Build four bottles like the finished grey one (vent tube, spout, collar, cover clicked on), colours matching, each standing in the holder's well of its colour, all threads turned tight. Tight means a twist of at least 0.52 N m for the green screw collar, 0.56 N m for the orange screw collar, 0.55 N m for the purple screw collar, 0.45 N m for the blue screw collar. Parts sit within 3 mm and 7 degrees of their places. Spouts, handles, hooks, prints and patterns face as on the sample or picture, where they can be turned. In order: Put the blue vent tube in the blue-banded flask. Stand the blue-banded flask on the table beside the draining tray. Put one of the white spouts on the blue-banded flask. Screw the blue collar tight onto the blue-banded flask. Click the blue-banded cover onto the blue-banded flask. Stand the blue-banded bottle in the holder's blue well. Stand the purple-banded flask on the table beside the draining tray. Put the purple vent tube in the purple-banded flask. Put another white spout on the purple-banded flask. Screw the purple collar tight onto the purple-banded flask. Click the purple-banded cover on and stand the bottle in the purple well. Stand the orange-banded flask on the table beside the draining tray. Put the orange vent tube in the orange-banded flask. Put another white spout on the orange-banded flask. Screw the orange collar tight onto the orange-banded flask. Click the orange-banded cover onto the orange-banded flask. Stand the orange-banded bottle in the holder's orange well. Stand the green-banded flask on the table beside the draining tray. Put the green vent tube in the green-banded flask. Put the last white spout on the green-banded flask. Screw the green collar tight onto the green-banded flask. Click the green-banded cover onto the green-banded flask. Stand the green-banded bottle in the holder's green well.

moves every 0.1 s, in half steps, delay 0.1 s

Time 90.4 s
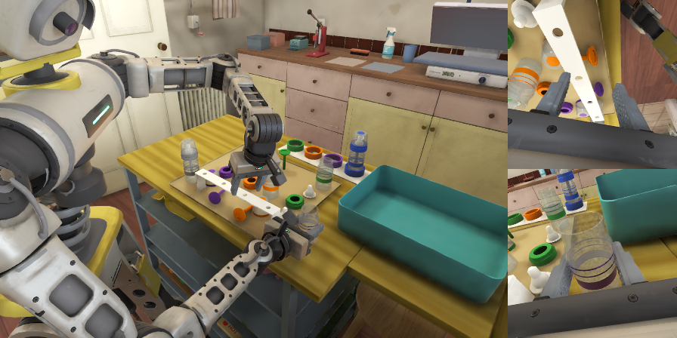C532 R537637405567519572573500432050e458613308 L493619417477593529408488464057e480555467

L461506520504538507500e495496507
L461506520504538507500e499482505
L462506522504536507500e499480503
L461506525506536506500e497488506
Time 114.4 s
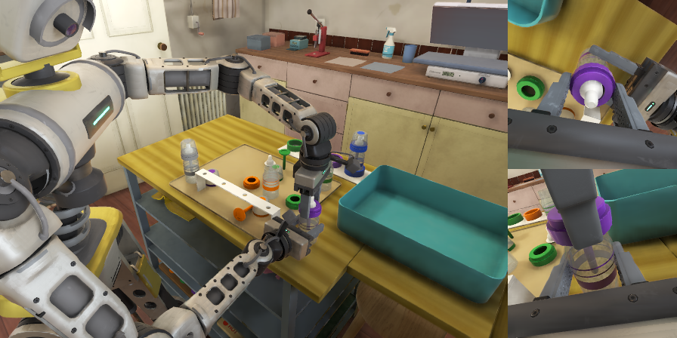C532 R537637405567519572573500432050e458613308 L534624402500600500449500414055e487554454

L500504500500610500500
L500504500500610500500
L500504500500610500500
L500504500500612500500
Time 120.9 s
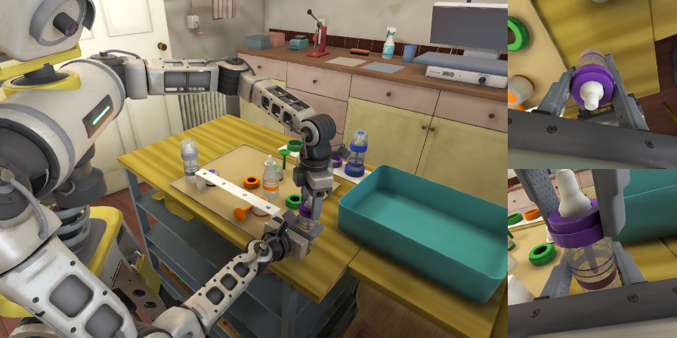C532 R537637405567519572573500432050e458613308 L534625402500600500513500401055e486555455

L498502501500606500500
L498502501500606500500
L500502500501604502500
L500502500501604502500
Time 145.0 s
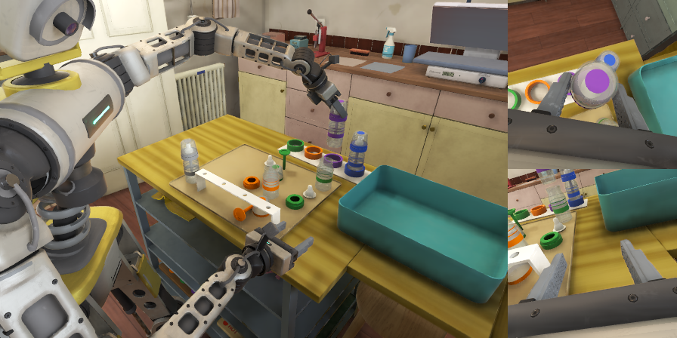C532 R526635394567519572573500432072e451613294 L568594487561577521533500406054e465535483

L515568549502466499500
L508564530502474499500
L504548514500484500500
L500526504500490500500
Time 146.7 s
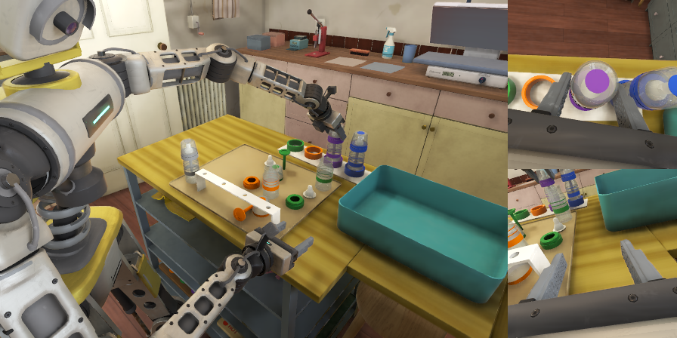C532 R526635394567519572573500432072e451613294 L572619498552577537558500419054e476550472

hold
L500502500500500500511
hold
hold
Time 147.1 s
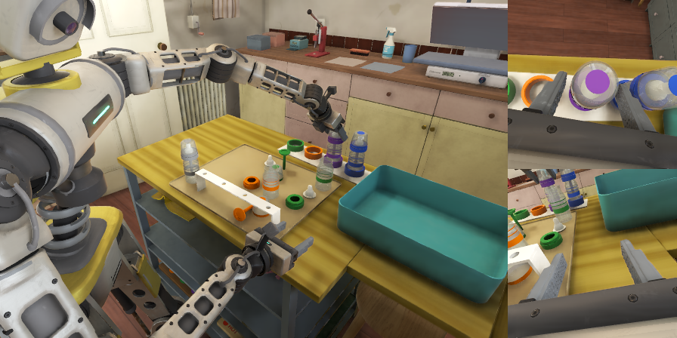C532 R526635394567519572573500432072e451613294 L572620498552577537558500419065e476551472

hold
L496492498
L491478492
L481458488
L474440483
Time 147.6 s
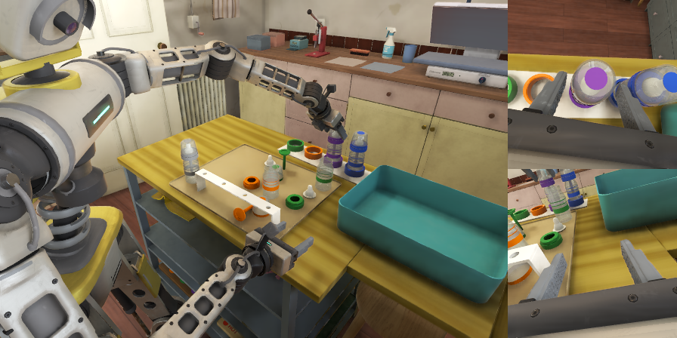C532 R526635394567519572573500432072e451613294 L571616497552577537558500419065e475549474

L465436476499500503500e462464538
L459454468495502507500e463472533
L448480458491504512500e468478528
L429502441486504520500e467482526
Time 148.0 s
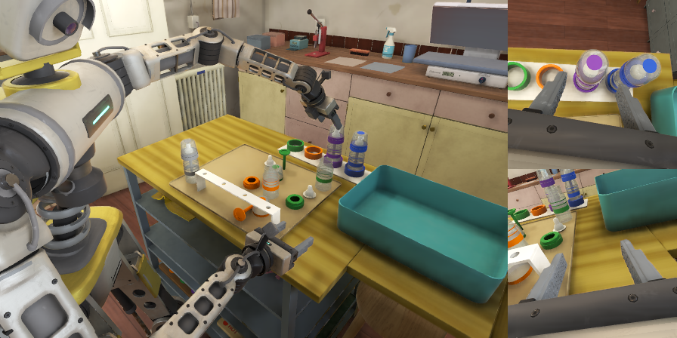C532 R526635394567518572573500432072e451613294 L563605491550579535557500418065e468541481

L414514432483504526497e466484524
L408522428480506530500e468488521
L410526427480508533500
L410526427480508533500
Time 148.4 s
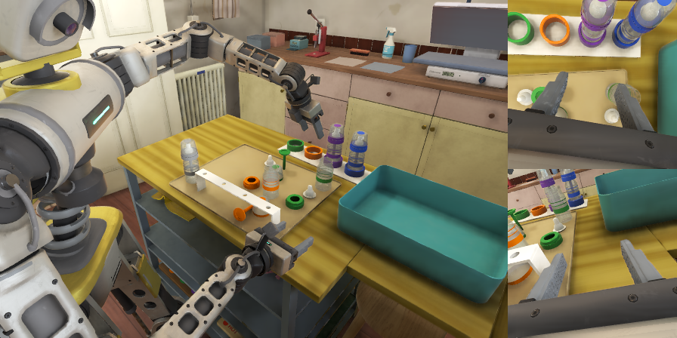C532 R526635394567518572573500432072e451614294 L545608477536591523554500416062e461537486

L410526427480508533500
L409526426481506534500
L411526429482506533497
L419522436484506528500
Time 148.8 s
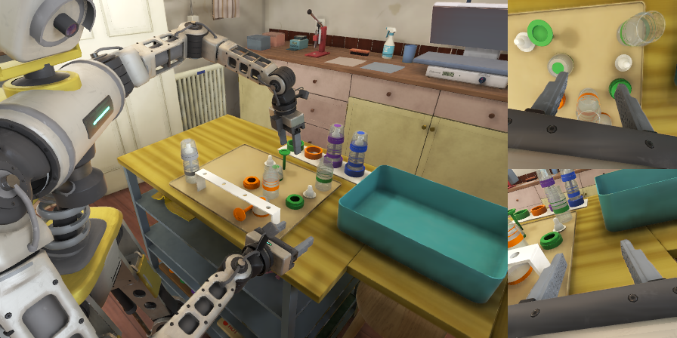C532 R526635394567519572573500432072e451614294 L525614461514599508549500413061e457538489

L432518447487504521500
L452514461492502514500
L473508477e500496500
L488504491498500504500
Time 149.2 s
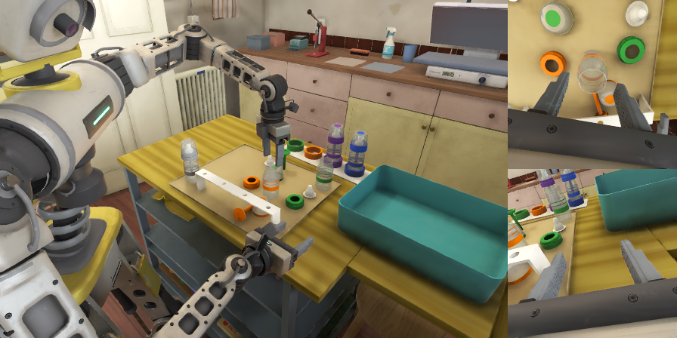C532 R526635394567519572573500432072e451614294 L513617452502600501547500412059e456539490

hold
hold
hold
L500510500
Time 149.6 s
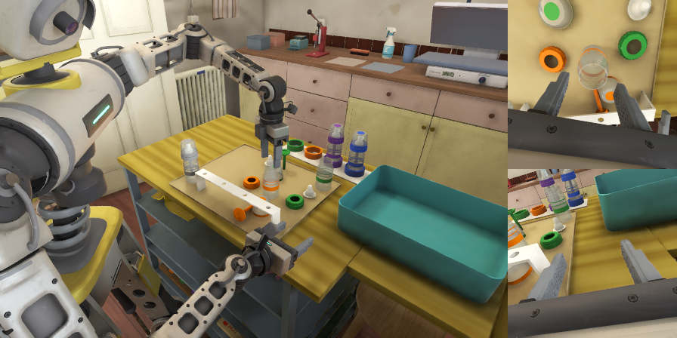C532 R526635394567519572573500432072e451613294 L512617451500600500547500412059e456539490

L502524499
L502534499
L500534500
L500526500
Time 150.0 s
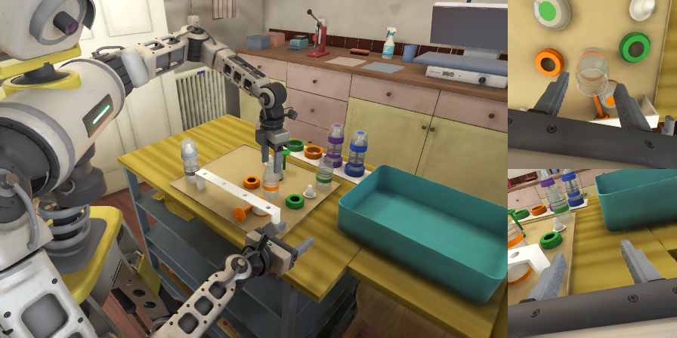C532 R526635394567519572573500432072e451613294 L512622450500600500547500412059e457540489

L500518500
hold
L500504500
hold
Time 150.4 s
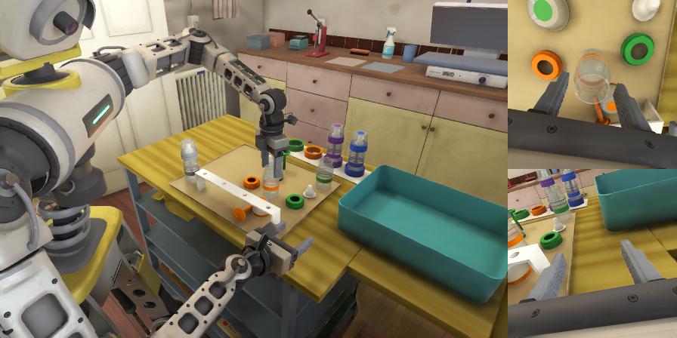C532 R526635394567519572573500432072e451613294 L512626450500600500547500412059e458542489

L500500500500500500477
hold
hold
hold
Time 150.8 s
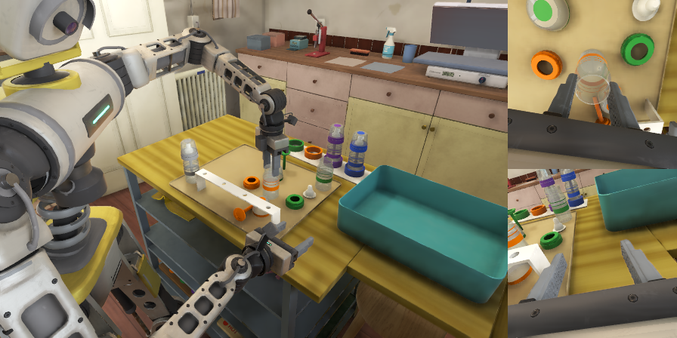C532 R526635394567519572573500432072e451613294 L512626450500600500547500412040e458542489

hold
L500500500500500500495
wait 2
L500480500
L500458500
L503432494500502500500
L510420481500506500500
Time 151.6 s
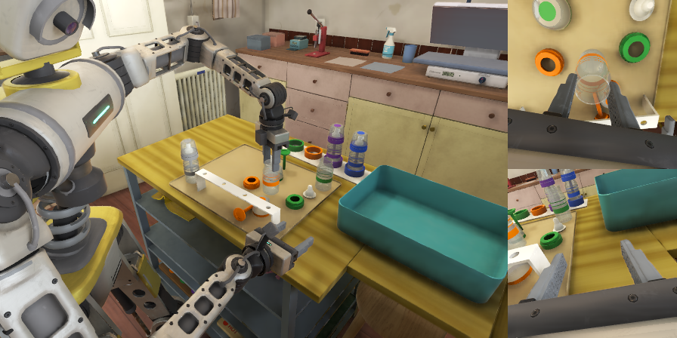C532 R526635394567519572573500432072e451613294 L512622450500600500547500412040e457541489

L521438453500508500500e528468477
L531472426500510500500
L540504410500510500500
L544522403500510500500
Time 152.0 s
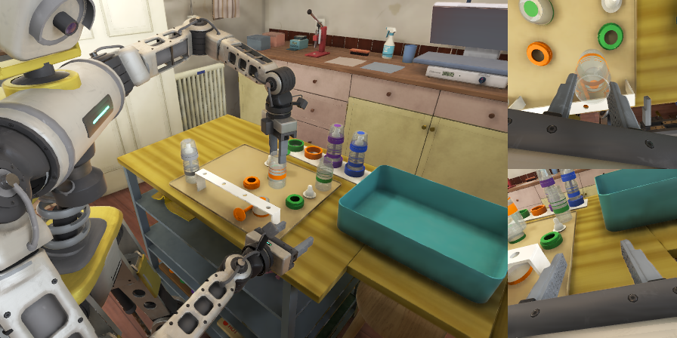C532 R526635394567519572573500432072e451613294 L517610439500600500541500409040e462535485

L544528401500512500500
L544530401499512498500
L544530403499510498500
L543532406499510498500
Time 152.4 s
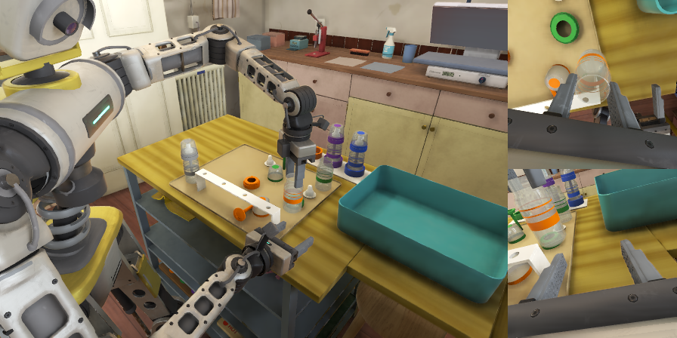C532 R526635394567519572573500432072e451613294 L527616417500600500533500406040e478538469

L536538422499508498500
L525542444
L513538474500502500500
L503530494e508510482
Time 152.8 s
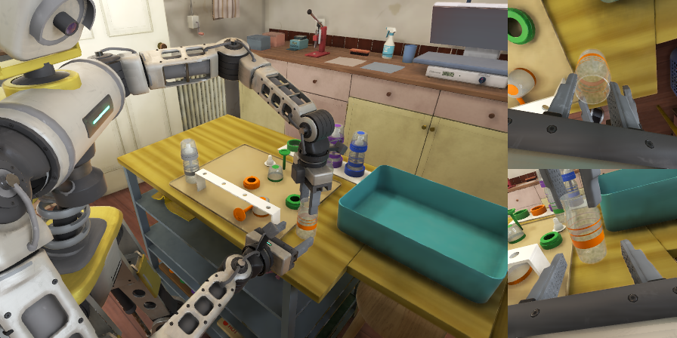C532 R526635394567519572573500432072e451613294 L533624402500600500529500404040e487544454

L501516502e501498495
hold
hold
hold
L500500500502500499520
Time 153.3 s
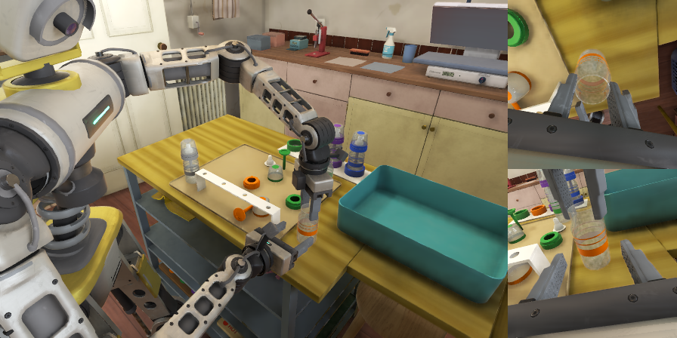C532 R526635394567519572573500432072e451614294 L534627402500600500529500404040e488545452

hold
hold
hold
L500490500
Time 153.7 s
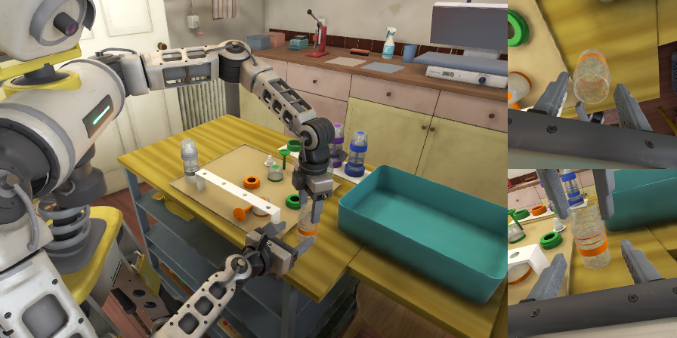C532 R526635394567519572573500432072e451613294 L534627402500600501529500404060e488545451

L500470500
R507502508 L490454503501496497500
R519504521 L471448510506488494500
R532504535 L450464517511478491497
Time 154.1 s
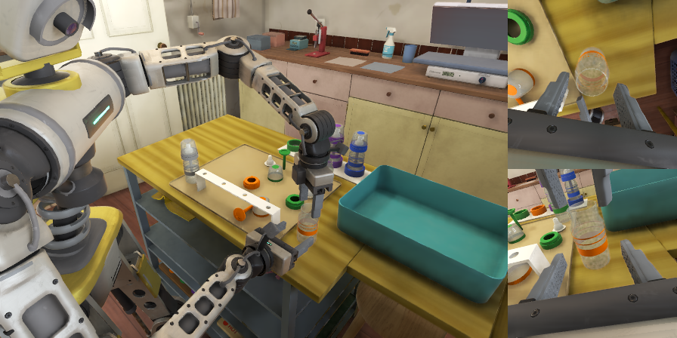C532 R526635394567519572573500432072e451614295 L534623402501600501529500404060e487541453

R540504546498500501500 L428492523514472488500
R539506544 L418514526516470488497
R532504535 L418522526516470488500
R520504519500500500484 L421524527519470489500
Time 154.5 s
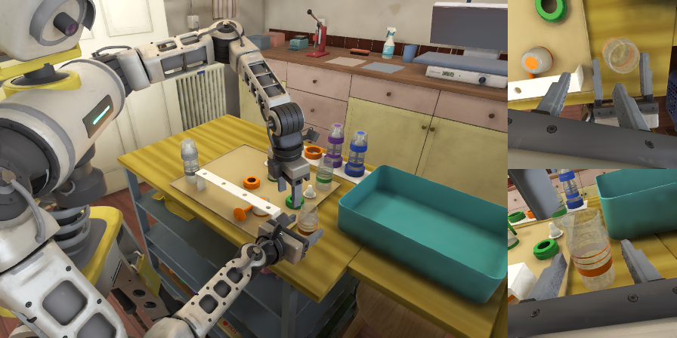C532 R533636402567519572573500432072e458613304 L521618406508599509544505411056e484534459

R508500507 L421524527520468491500
R501500502500500500476 L420524525519468493500
L418528526519470493500
L423536526519472493496
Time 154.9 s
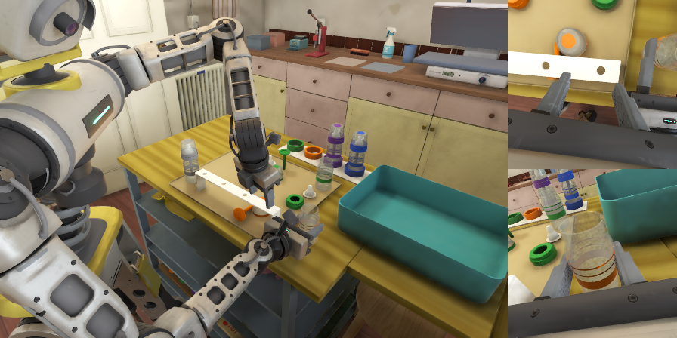C532 R537636405567519572573500432049e459613308 L504623412512596525564512424056e484533459

L434548522519476496500e514560485
R500502500 L455550514513482499500e508580498
L476542507509488499500e503564501
L492528502
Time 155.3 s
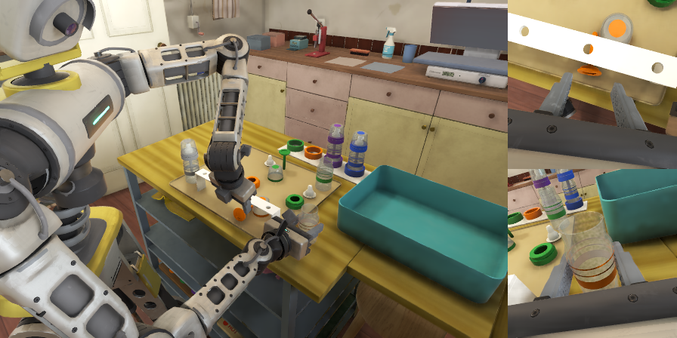C532 R537636405567519572573500432050e459613308 L488633417509591540578519441052e486544456

L499512498502498499500
hold
hold
L501512506498500501500e494516513
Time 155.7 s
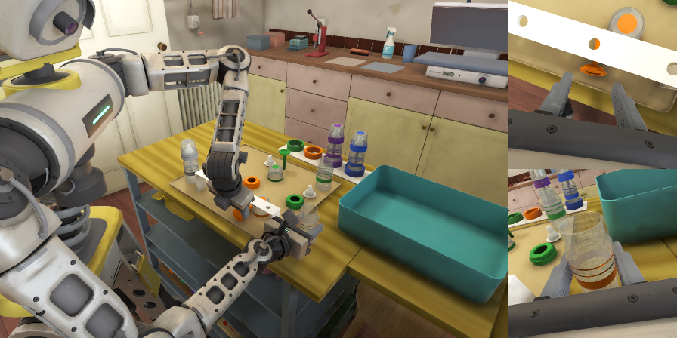C532 R537636406567519572573500432050e459613308 L487636417508590543580520443052e487549455

L502524511e488534523
L503534517e487538521
L503536517e487538517
L503530512e489530513
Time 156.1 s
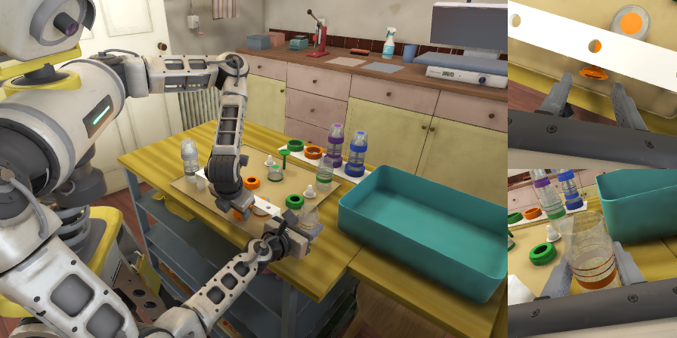C532 R537636406567519572573500432050e459613308 L487640419508590542580520443052e485554459

L501520509e492520509
Le493512508
L501502502
hold
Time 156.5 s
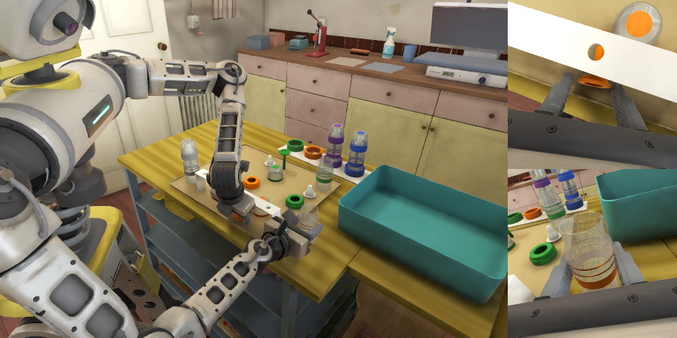C532 R537636406567519572573500432050e459613308 L488645421508590542580520443052e483559461

L500500500500500500484
L500500500
hold
hold
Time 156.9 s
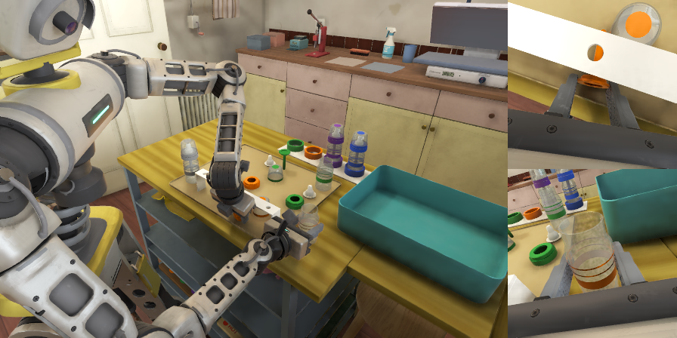C532 R537637406567519572573500432050e459613308 L488645422508590542580519443039e483559461

L500500500500500500496
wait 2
L497490495
L489478485
L472470468
L456468452
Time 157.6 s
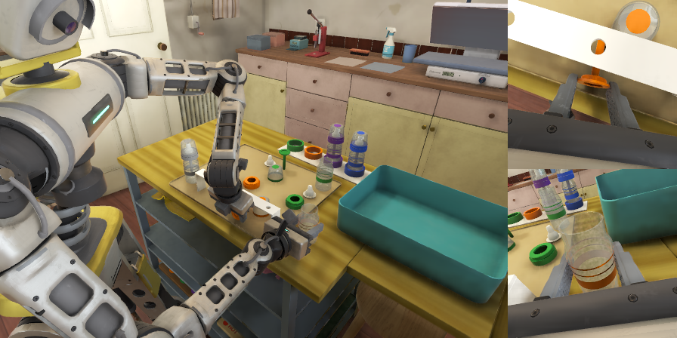C532 R537636406567519572573500432050e459613308 L486642419508590542580519443039e483559461

L451468447
L458466451497500502500
L474450462488496507500
L491432473479492512500
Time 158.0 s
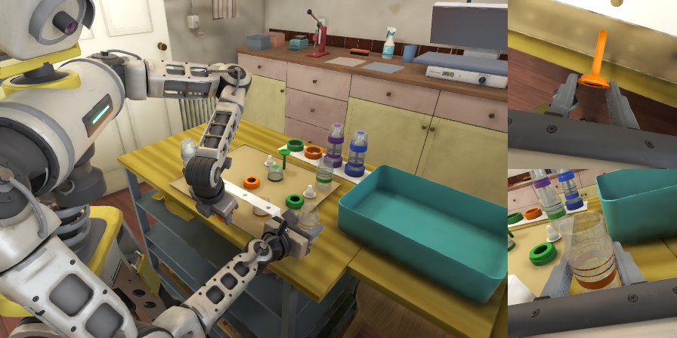C532 R537636406567519572573500432050e459613308 L476634408507591540580519443039e486560453

L512428481471488514500e482454552
L525432483468488516500
L539440487468488516500
L547450489467490515500
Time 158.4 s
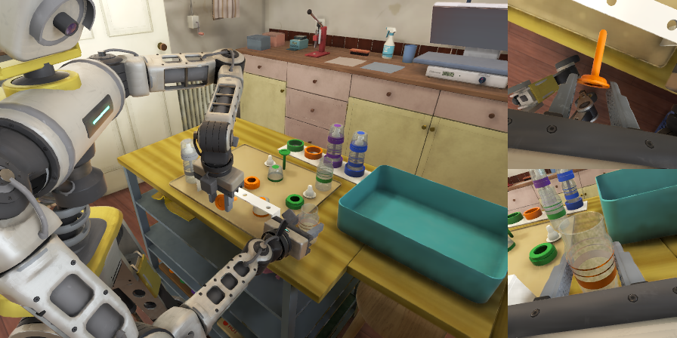C532 R537637406567519572573500432050e459613308 L478621405496597523582516446039e483551462

L552460491467490515500
L553466492467490515500
L553472492467490515500
L554474494466490513500
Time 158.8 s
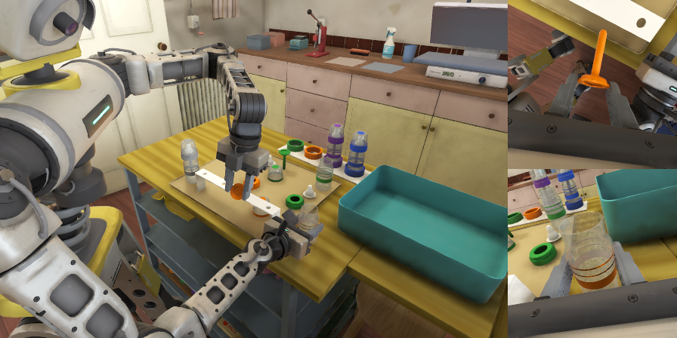C532 R537636406567519572573500432050e459613308 L491611402483598495585512449039e476549472

L557476495466490513500
L558478497466490513500
L558478497466492513500
L560478496465492511500
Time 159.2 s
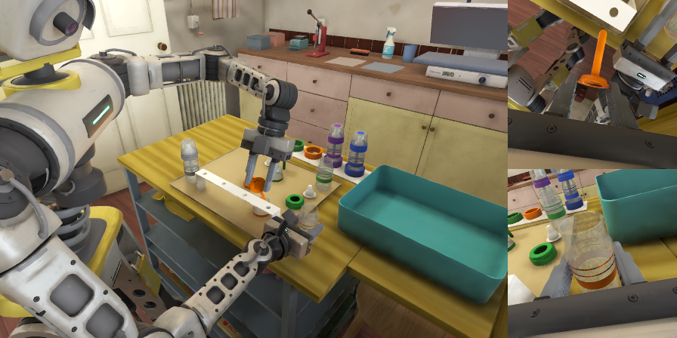C532 R537636406567519572573500432050e459613308 L503605402474592469587508452039e473552476

L563480496467492510500
L565480497467492510500
L571482499465492511500
L573484499467494510500
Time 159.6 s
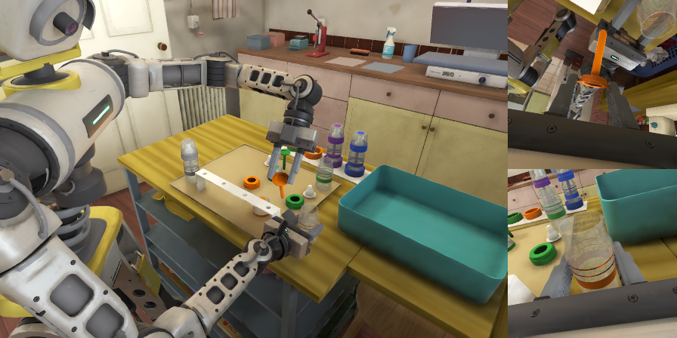C532 R537637405567519572573500432050e459613308 L514601401470580448589504455039e474556474

L573494499470494508500
L567504501474494508500
L547516501481496507500
L525520499488498503500
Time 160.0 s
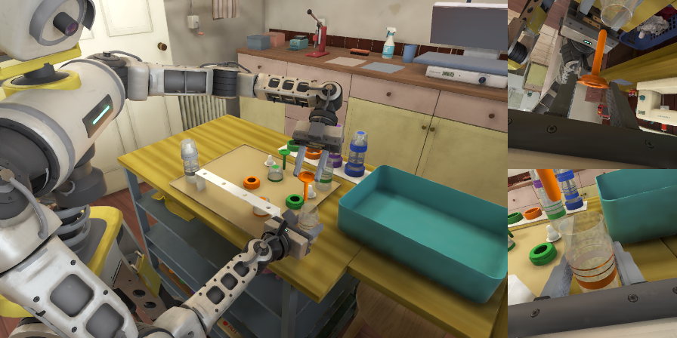C532 R537637405567519572573500432050e459613308 L531600401467562429591500459039e480561465

L509516499
hold
hold
hold
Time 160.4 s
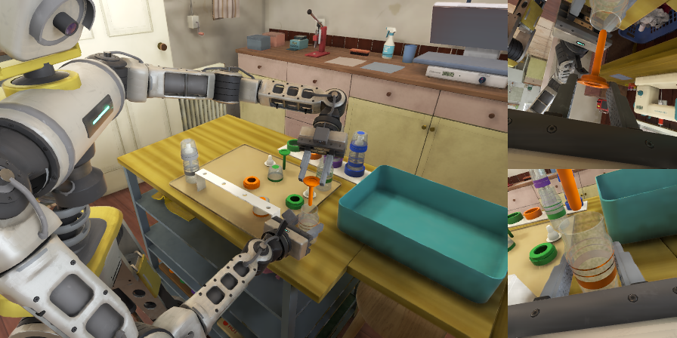C532 R536637405567519572573500432050e459613308 L533602401467559426591499459039e482564461

L501516502499500503500
L501532502
L500550500
L500560500501500502500
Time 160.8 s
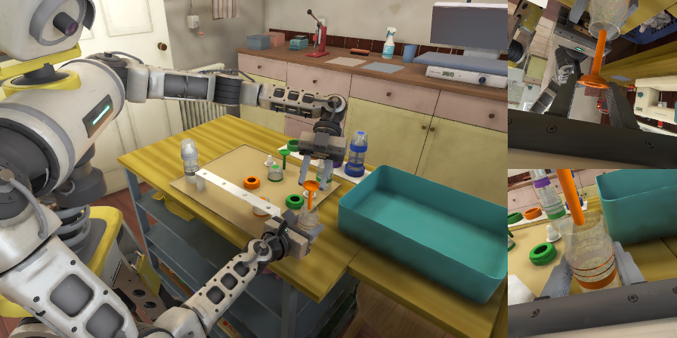C532 R537637405567519572573500432050e459613308 L533607401467559426591500459039e482565460

L500562500
L501556502
L500540500
L502524499500498500515
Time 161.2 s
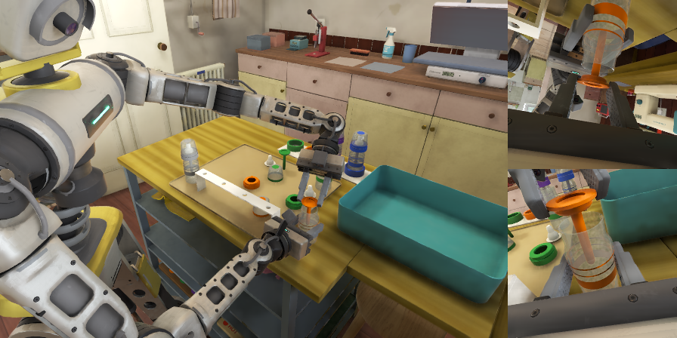C532 R537636405567519572573500432050e459613308 L533619401466559426591501459039e482570455

L502510499
L501504502500500500500
hold
L500500500
